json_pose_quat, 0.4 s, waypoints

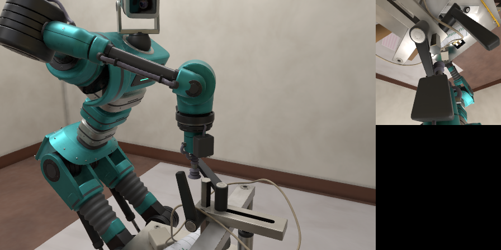R 426 -317 859, 1 0 -100, -57 -82 0, 40. Camera 666 -843 1134, -42 86 -29, 90 44 1
{"arm": {"position": [0.426, -0.317, 0.859], "rotation": [0.001, -0.954, 0.299, -0.003], "gripper": 0.040}}

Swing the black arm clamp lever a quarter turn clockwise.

{"arm": {"position": [0.446, -0.258, 0.861], "rotation": [0.002, -0.954, 0.299, -0.002]}}
